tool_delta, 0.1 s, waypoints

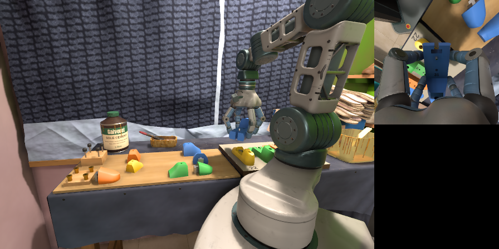R 221 192 645, 0 100 -1, -9 1 100, 77, tips 0 -49 157, 49 0 157, 0 47 157, -46 0 157. Base. Camera 324, 0 25 97, 100 -1 0

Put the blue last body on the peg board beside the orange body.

R473502500499500528485t500512497i479500495m499479494r521500494 B501500500
